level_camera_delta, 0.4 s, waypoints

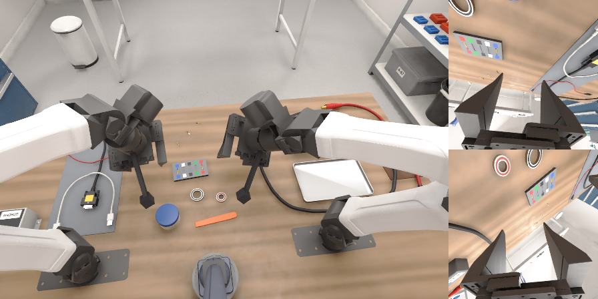R 22 544 356, -45 76 48, -87 -49 -4, 75. L -202 543 334, -9 89 44, -98 0 -20, 75. Camera 1455, 0 81 58, 100 0 0

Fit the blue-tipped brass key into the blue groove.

done
